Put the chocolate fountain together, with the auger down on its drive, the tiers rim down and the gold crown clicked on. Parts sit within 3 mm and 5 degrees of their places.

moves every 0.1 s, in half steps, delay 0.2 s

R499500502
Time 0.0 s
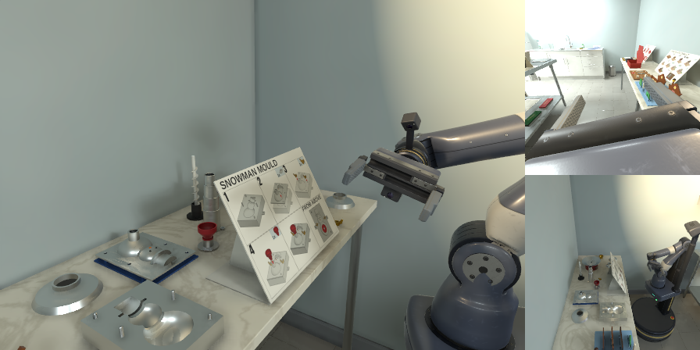C517 R544544367444508417419472552110e643504377

hold
Re496490502
Re491480506
R499502502e486470508
Re482462510
Re477454514
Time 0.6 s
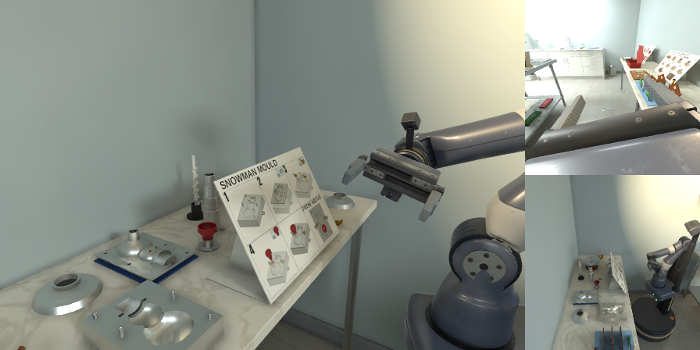C517 R544544367444508417419472552110e641500378

Re472448516
Re467446520
Re463444522
Re457442525
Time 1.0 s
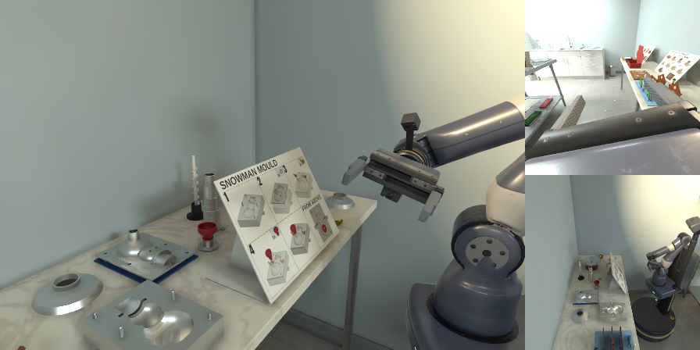C517 R544544367444508417419472552110e635490381

Re456444527
R499502502e456448527
R498500503e457454525
Re463462522
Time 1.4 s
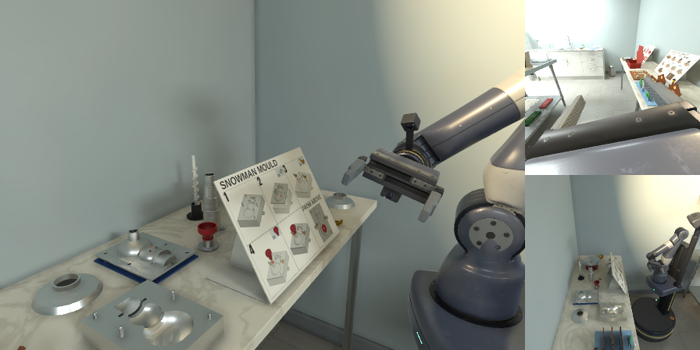C517 R544544367444508417419472552110e626478387

Re471470517
Re478480513
R500498500
hold
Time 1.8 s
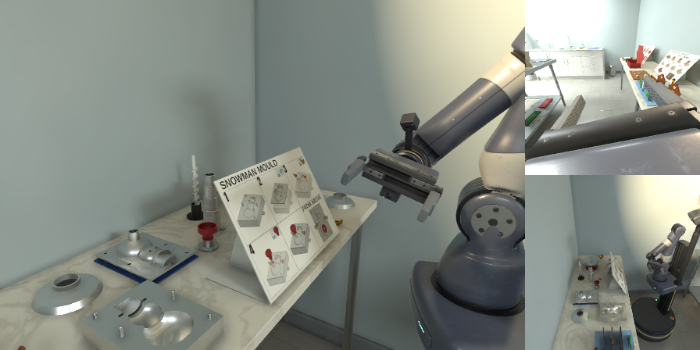C517 R544544367444508417419472552110e619471391

hold
hold
B503499500
B514495500
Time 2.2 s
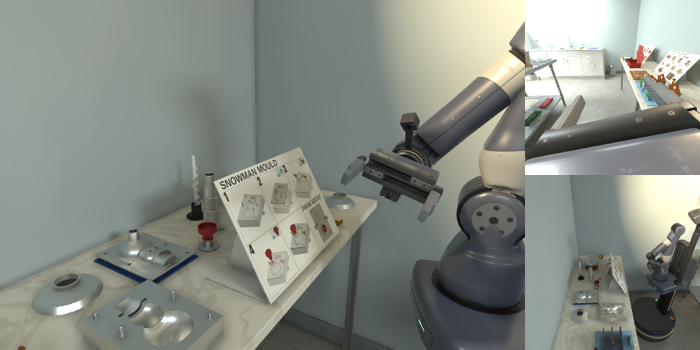C517 R544544367444508417419472552110e619471391

B528489500
B540483500
B546481500
R498500503 B544482501
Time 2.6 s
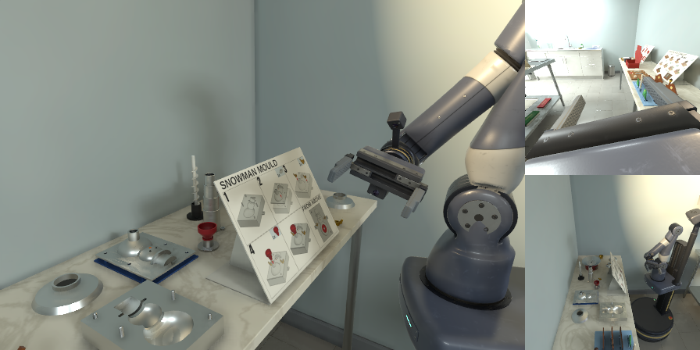C517 R535544373444508417419472552110e609471397

B536485501
B523491500
hold
hold
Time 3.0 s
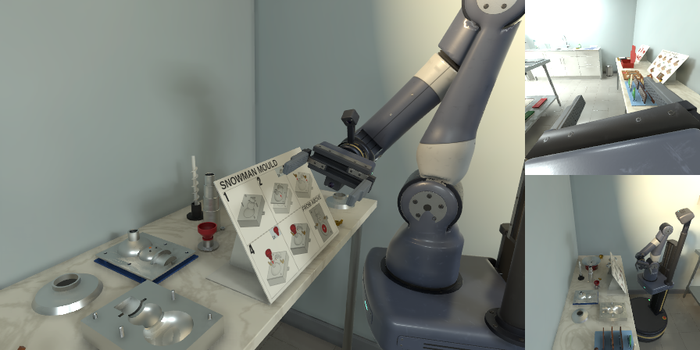C517 R520544383445508417419473552110e596471407

hold
hold
hold
hold
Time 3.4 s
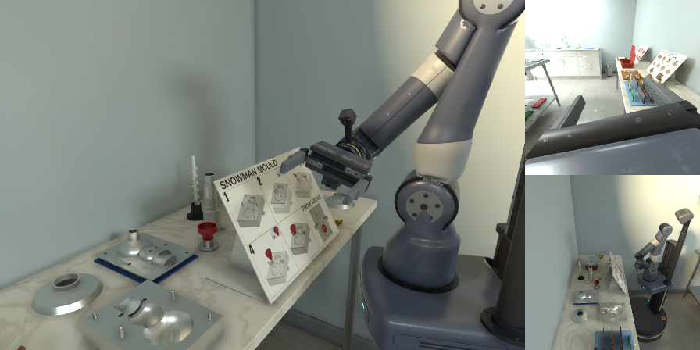C517 R521544383444508417419472552110e596471407

hold
R478494498507504504474
R452486494516510512500
R426478495526518518500
R408474498536522522500
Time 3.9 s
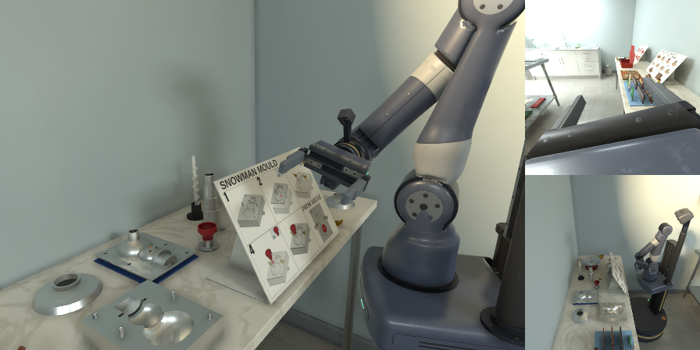C517 R517543382442510419421468552099e598471407

R400474510545526523500
R401478524549530520500
R404480538552532518500
R411484551554530514500
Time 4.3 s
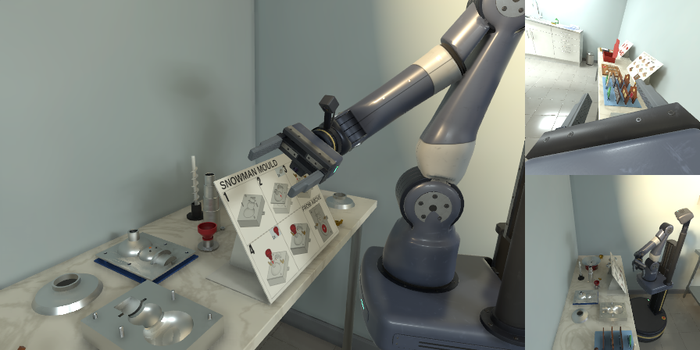C517 R498539383428521434436442551084e603472410

R420490562557528511500
R428494569555528505500
R444498565548524501500
R457500558542518497500
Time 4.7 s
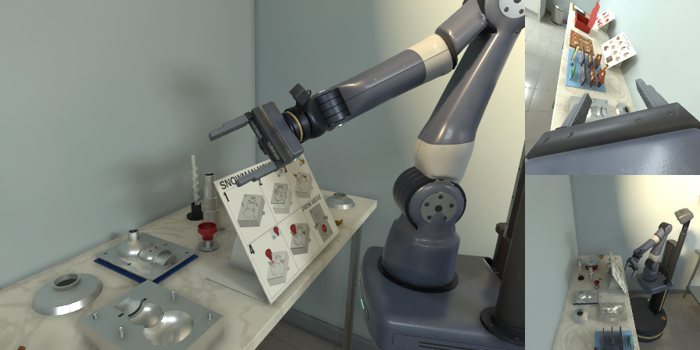C517 R480536394415535461452419534084e601471412

R465500554538516495500
R471500548532514494500
R478500540525510494500
R483502536522508495500
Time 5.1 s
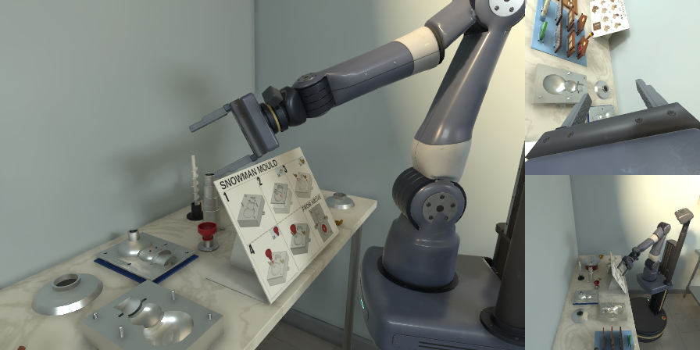C517 R470536406412545485453413514084e597471413

R483504539523508493500
R484504542523508493500
R482506550526510488500
R478506564534510483500
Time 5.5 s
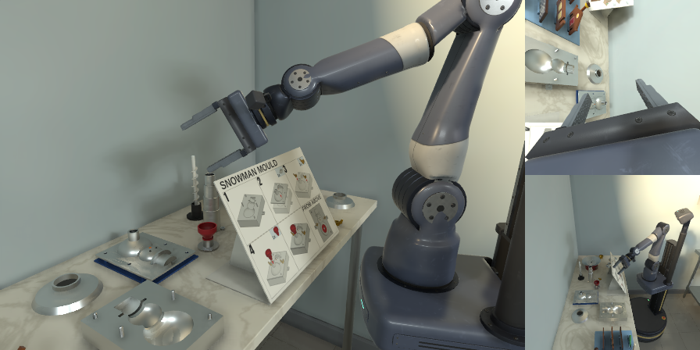C517 R466536414414551498449414502084e593470413

R472510584541512476500
R472516600545512469500
R477522608544510461500
R485526613540508457500
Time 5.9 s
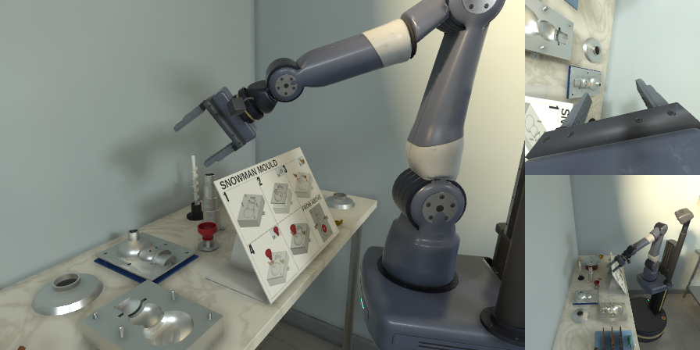C517 R462538426421559515439422487084e586470413

R494532611532504454500
R499536609526502453500
R505540604518500455500
R513546602513500456500
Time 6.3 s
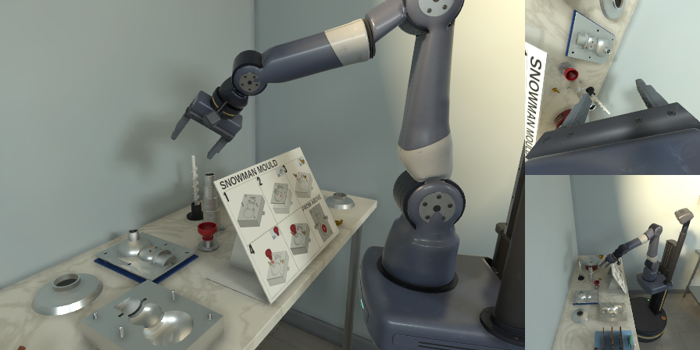C517 R458544452446574539416454471084e566472417

R519550600506500459500
R522550595501498463500
R526548588500498469500
R528548585497500475500
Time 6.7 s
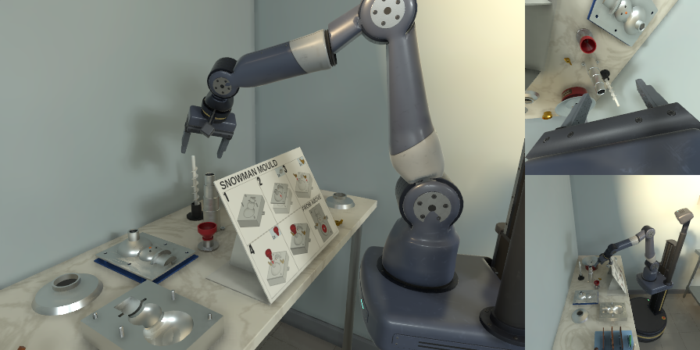C517 R461554474471584545407485468084e552476424

R523540570496502484500
R517530553498504492500
R508514529501504498500
R503504511
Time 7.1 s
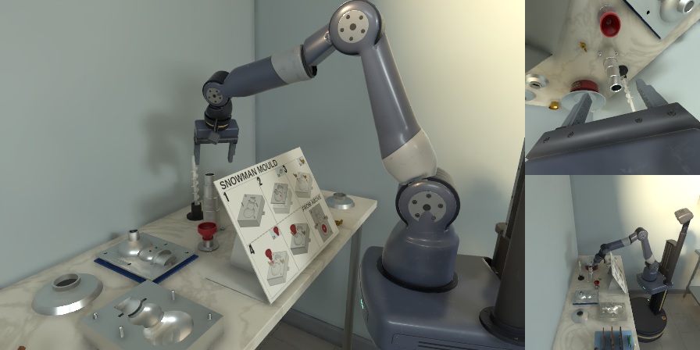C517 R466564490485589543405499468084e545481432

R502500501
hold
hold
hold
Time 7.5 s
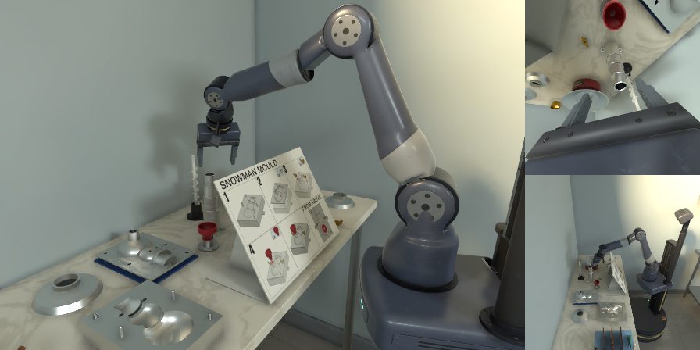C517 R466565493486589543405500470084e545481433

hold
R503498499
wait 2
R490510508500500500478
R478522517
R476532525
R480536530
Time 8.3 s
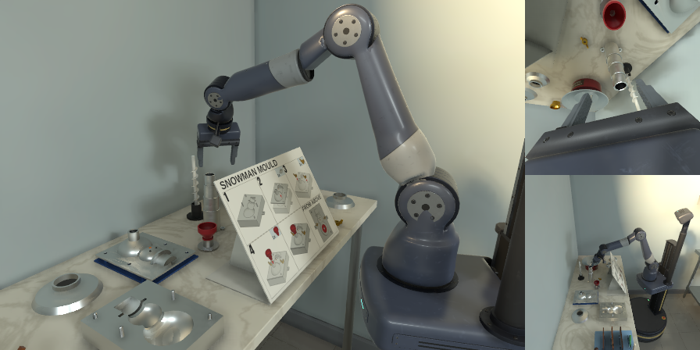C517 R465567494486589543405500470074e542483434

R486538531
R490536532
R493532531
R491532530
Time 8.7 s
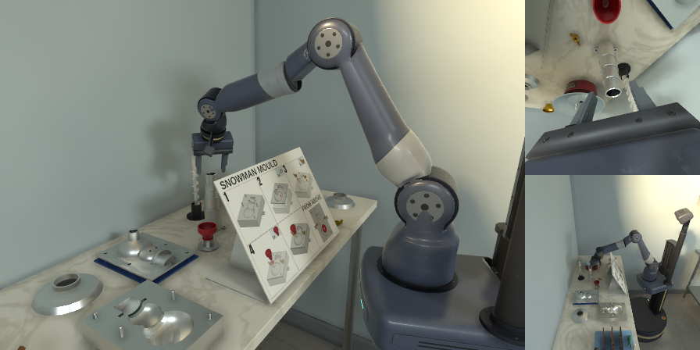C517 R460575500486589543405500470062e536488439

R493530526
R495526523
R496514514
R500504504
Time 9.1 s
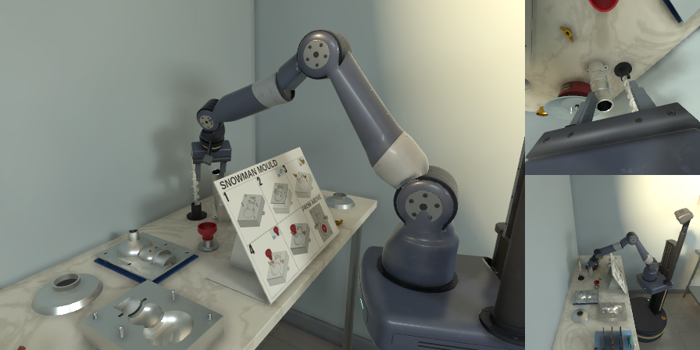C517 R458582506486589543405500470062e532492444

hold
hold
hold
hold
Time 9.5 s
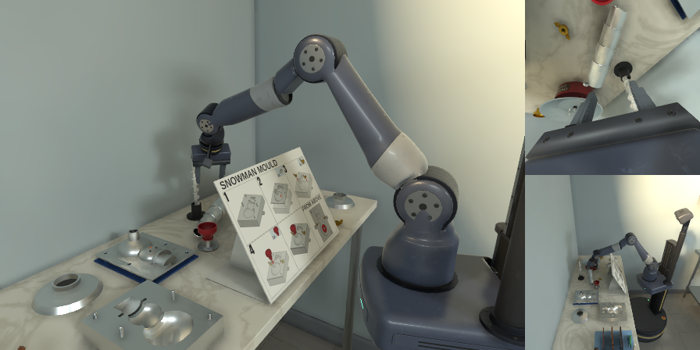C517 R458583508486589543405500470062e532493444

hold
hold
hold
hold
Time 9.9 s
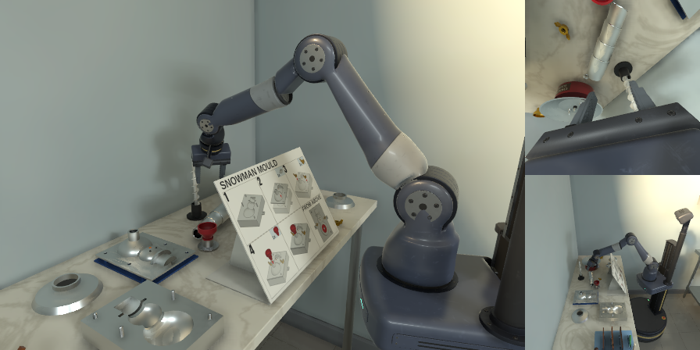C517 R458583508486589543405500470062e532493444

R507482485500500500522
R511464470
R515452460
R516450458
R517450457
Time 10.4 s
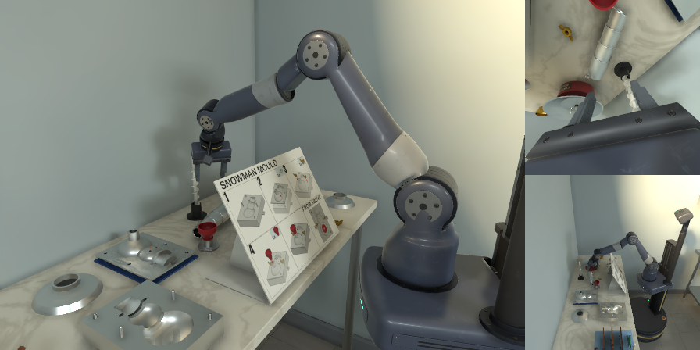C517 R459578503486589543405500469075e535489440

R515450455
R514456462
R510464471
R506478483
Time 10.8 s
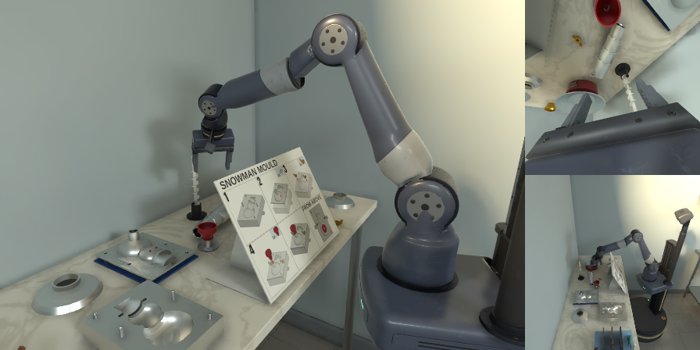C517 R462568494486589544405500469084e542483434

hold
hold
hold
hold
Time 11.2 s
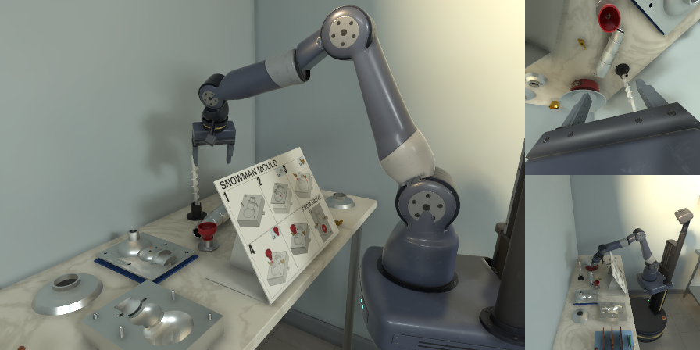C517 R463564491486589543405500470084e543482432

R502490501e500492500
R503474499e500476500
R503460499e500462500
R503450499e500458500
R502448501e501458498
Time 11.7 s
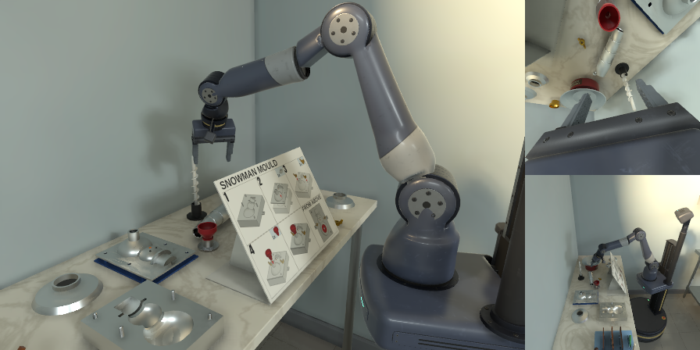C517 R463560491486589543405500470084e543477432

R502456501e500460500
R502462501e497460501
R503460499e497460501
R503458499e500460500
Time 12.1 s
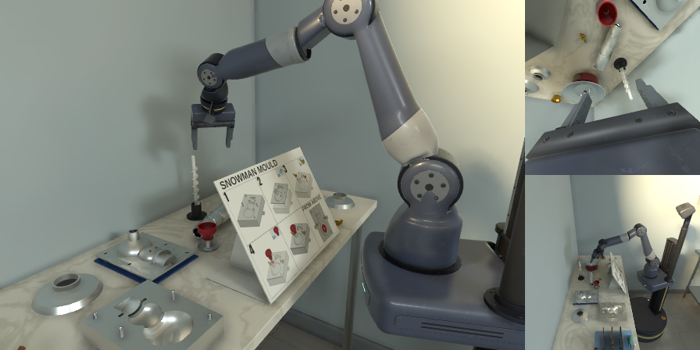C517 R463550491486589543405500470084e544468432

R503468499e497462501
R502484501e495476501
hold
hold
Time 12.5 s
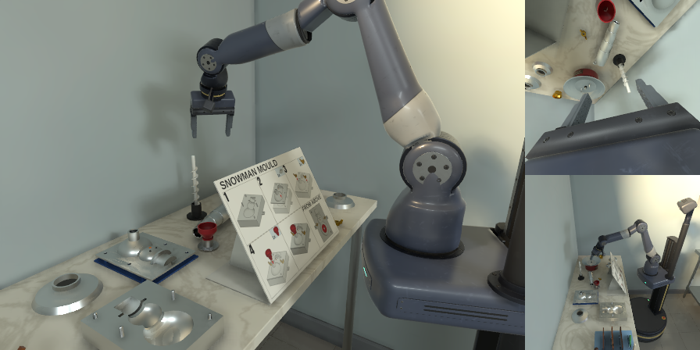C517 R463543491486589543405500470084e543460432

hold
hold
R500514504502488492496
R497532510505476484500
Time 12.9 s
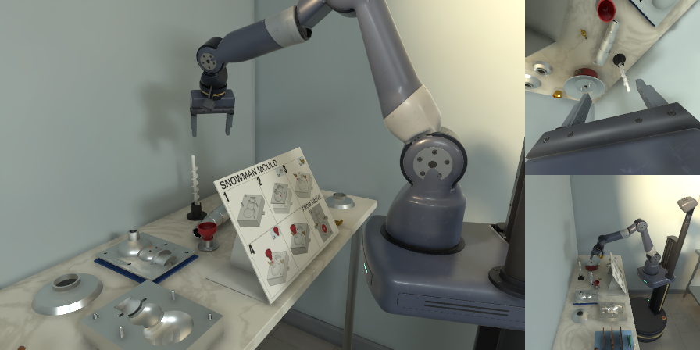C517 R463543491486589543405500470084e543461432

R493546515508462475500
R494550517510452468500
R494552517509448466500
R494548517509448466500
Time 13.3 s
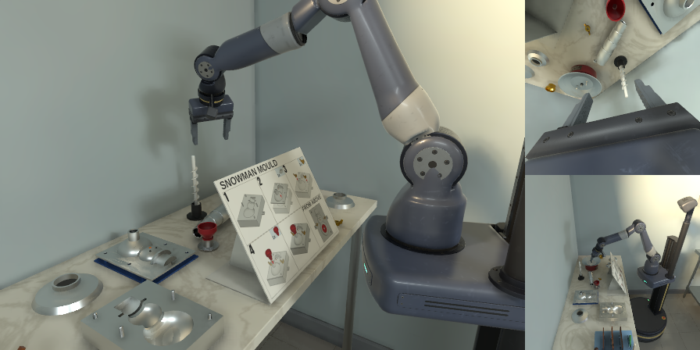C517 R462549493489589544412512454080e539463434

R495544516507446465500
R496540514506448464500
R499540513506448464500
R497540512506448464500
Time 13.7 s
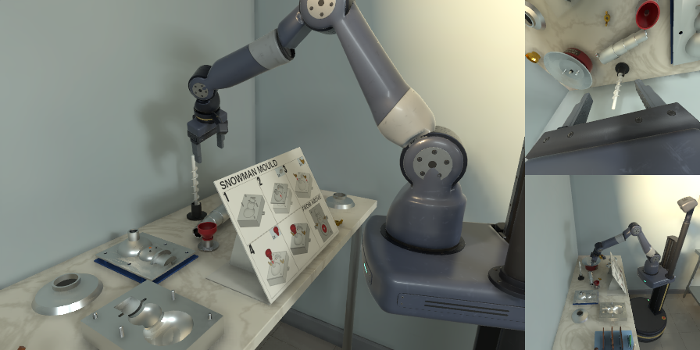C517 R461561497495588547447537424080e530471438

R497540512504446463500
R496538514502448462500
R496538514500448462500
R497540512498448461500
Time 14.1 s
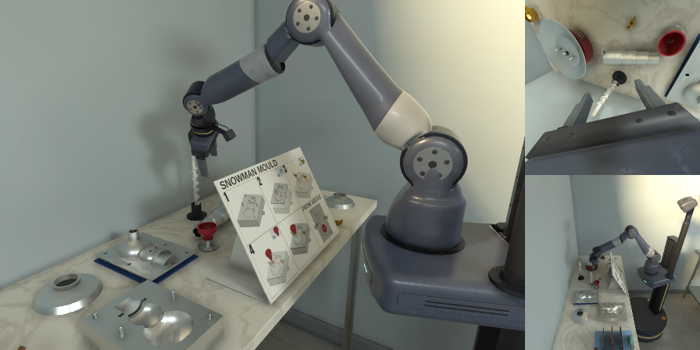C517 R459570500501587549492548413080e524477441

R497538512498448461500
R497540512498448461500
R498542511497450463500
R498544511494450464500
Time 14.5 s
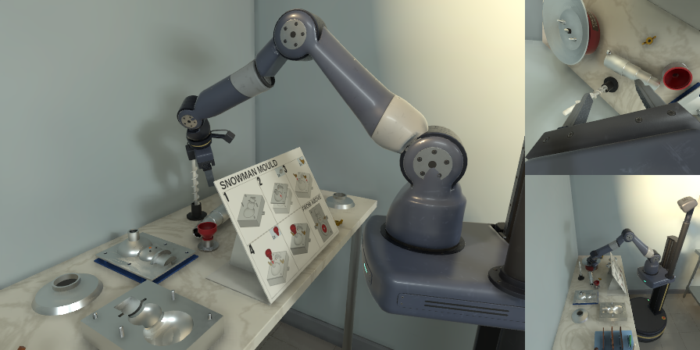C517 R458579503508587549540542419080e518485444

R499546509492448463500
R500550507492448463500
R500554504492450463500
R501556503491454464500
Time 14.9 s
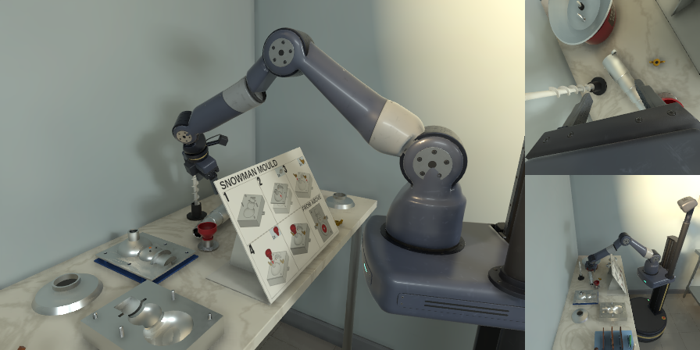C517 R458589505514586549577522440080e513493447

R502552501493470477500
R502542501496486491500
R503526499499494497500
hold
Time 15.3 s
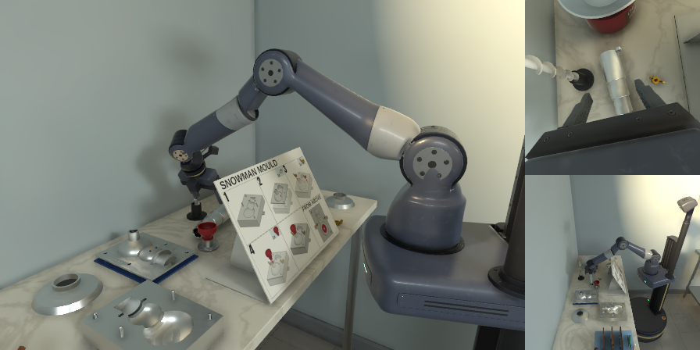C517 R457600506519585549593501462080e509501448

hold
hold
R503518502499502502490
R505538503
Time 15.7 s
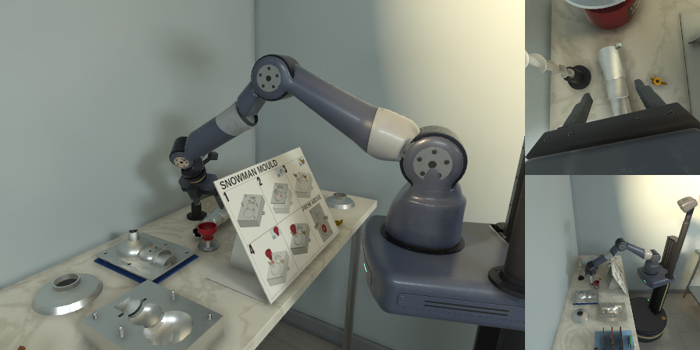C517 R458603506518585549594500465080e509503448

R507550504497502501500
R508550507497504501500
R508548510
R506540509
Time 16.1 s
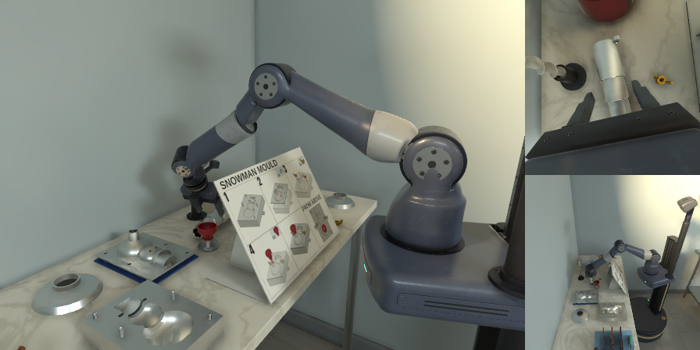C517 R459613507519586547593500463070e507509451

R505532508
R506528509
R504516505
hold
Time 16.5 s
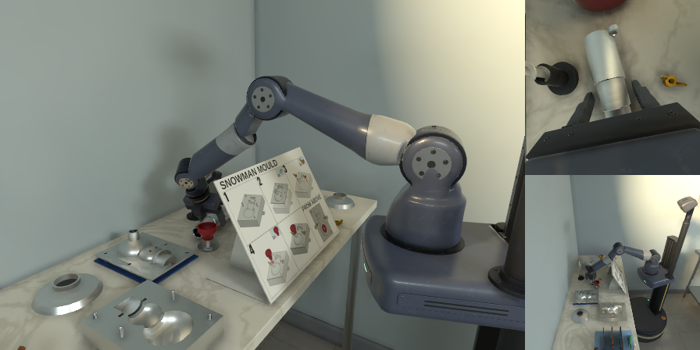C517 R460621509519586547593500462070e506515453

R500498500
hold
R502498501500500500460
R503498499500500500460
R503498499500500500460
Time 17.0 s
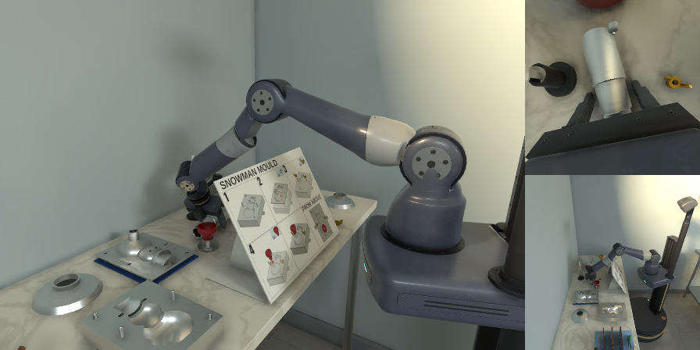C517 R460622509519586547593500463070e505516453

R501498498500500500460
R500498500500500500460
R500498500500500500490
R500498500500500500490
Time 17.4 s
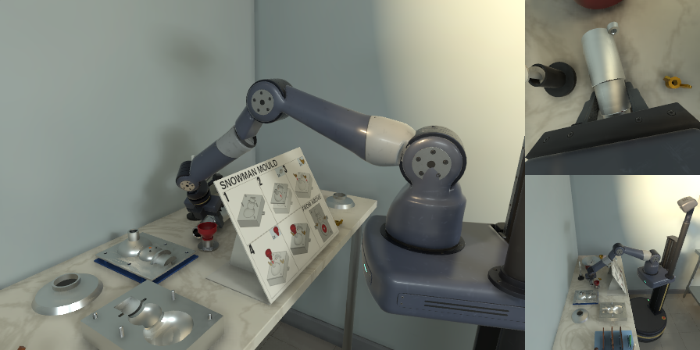C517 R460622509519586547593500462048e505516453

R503498499502500501490
R503498499
hold
hold
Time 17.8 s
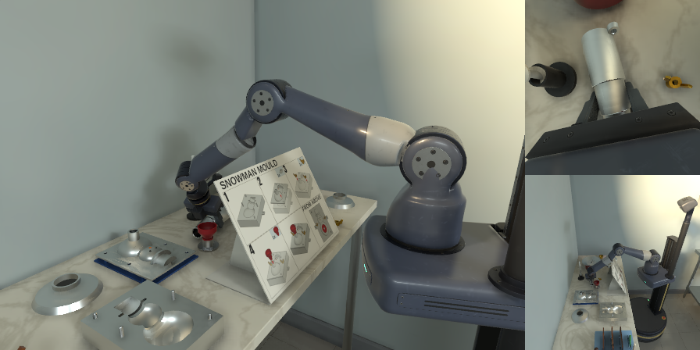C517 R460622509519586547593500463048e505515453

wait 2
R501474498
R501446498
R500420500
R502412501
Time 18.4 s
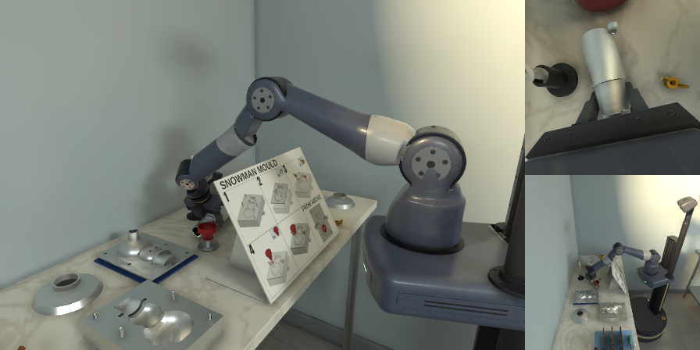C517 R460618509519586547593500462048e506514453

R503406499
R503406499
R503408499501504503500
R502408501504510505500
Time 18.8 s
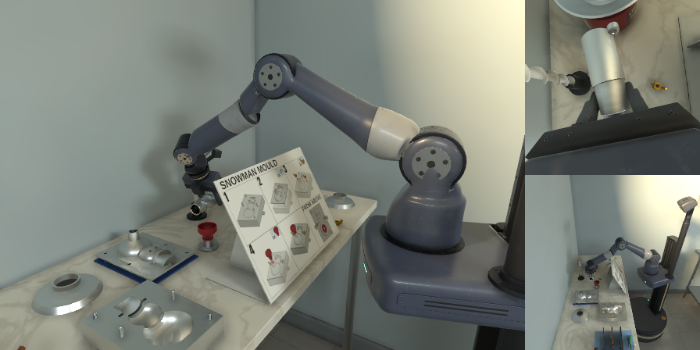C517 R460597509519586547593500463048e511499450

R502404504508518510500
R503406507511522513500
R505410510512524514500
R506418513514526516500
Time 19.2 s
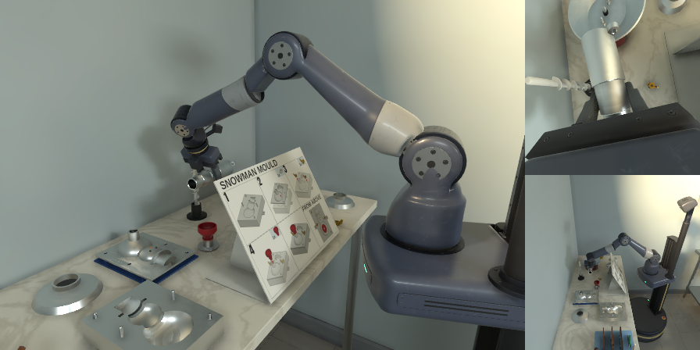C517 R460580510519585549588507454048e515491448

R508428514515528518500
R508438517515528521500
R510450518514528520500
R509460520514528520500
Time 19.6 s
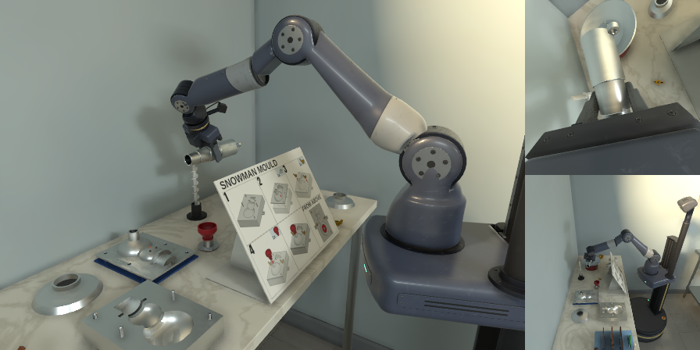C517 R461562513518582554574526437048e521483446

R507474519515528521500
R507484519515528521500
R510490518515526521500
R509494520514526523500
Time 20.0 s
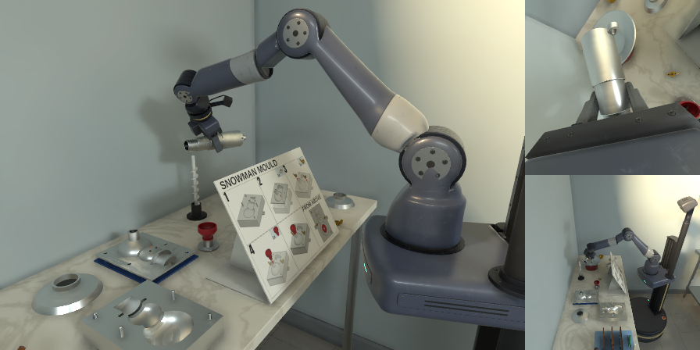C517 R462556517517579559553543427048e523481446

R509496520513526524500
R509496520513526524500
R509496520513524524500
R511496521513524524500
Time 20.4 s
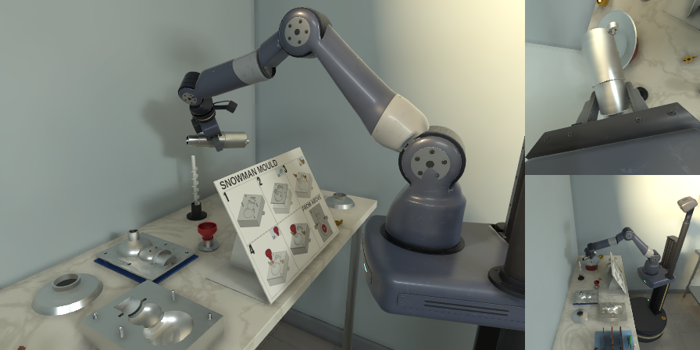C517 R464556522515576564529558424048e524480446

R511496521513524524500
R509496520513524524500
R509496520512524526500
R509496520512524526500
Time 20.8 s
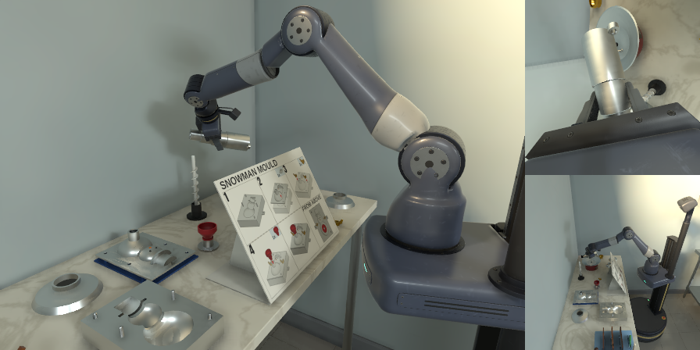C517 R466556526513572568504568427048e525479447

R509494520512522526500
R509496520511522528500
R511496521511522528500
R511496521511522528500
